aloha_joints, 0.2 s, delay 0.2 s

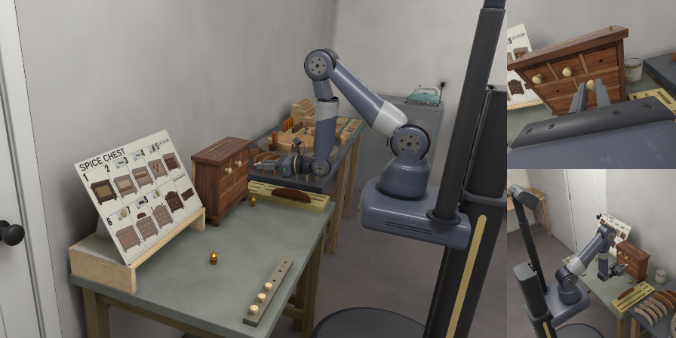R joints 3 62 119 -6 -82 -2, 549 -4 188, 99 5 -16, 6 -100 2, 18. Torso joints 537. Base. Camera 75 1302 685, 34 -88 -35, -92 -38 5
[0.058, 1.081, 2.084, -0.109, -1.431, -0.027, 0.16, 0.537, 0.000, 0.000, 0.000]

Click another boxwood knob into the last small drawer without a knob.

[0.105, 1.158, 1.948, -0.107, -1.537, 0.004, 0.08, 0.537, 0.000, 0.000, 0.000]
